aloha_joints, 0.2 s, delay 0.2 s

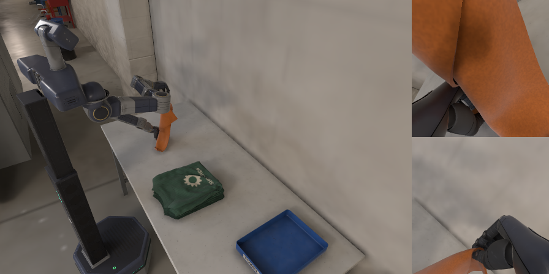R joints 9 80 -91 86 21 -78 85, 601 36 409, 38 0 -93, 93 0 38, 0, tips 15 41 125, 22 52 126, 2 49 125, -13 47 122, -28 49 109. L joints 14 32 -69 41 -10 -36 73, 571 124 18, 4 0 -100, -98 -17 -4, 0, tips 18 -46 121, 22 -62 126, 4 -58 124, -13 -55 121, -28 -58 109. Torso joints 799. Base. Camera -288 -1315 1231, 55 59 -59, 73 -68 -1
[0.246, 0.559, -1.197, 0.712, -0.176, -0.626, 1.279, 0.00, 0.018, -0.046, 0.121, 0.022, -0.062, 0.126, 0.004, -0.058, 0.124, -0.013, -0.055, 0.121, -0.028, -0.058, 0.109, 0.159, 1.391, -1.595, 1.505, 0.363, -1.364, 1.489, 0.00, 0.015, 0.041, 0.125, 0.022, 0.052, 0.126, 0.002, 0.049, 0.125, -0.013, 0.047, 0.122, -0.028, 0.049, 0.109, 0.799, 0.000, 0.000, 0.000]

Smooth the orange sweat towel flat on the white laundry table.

[0.288, 0.552, -1.204, 0.769, -0.156, -0.652, 1.225, 0.00, 0.019, -0.068, 0.109, 0.020, -0.042, 0.117, 0.005, -0.050, 0.121, -0.013, -0.055, 0.121, -0.028, -0.057, 0.109, 0.160, 1.391, -1.595, 1.506, 0.363, -1.364, 1.489, 0.00, 0.020, 0.077, 0.105, 0.018, 0.029, 0.115, 0.005, 0.039, 0.120, -0.013, 0.047, 0.122, -0.028, 0.049, 0.109, 0.799, 0.000, 0.000, -0.001]
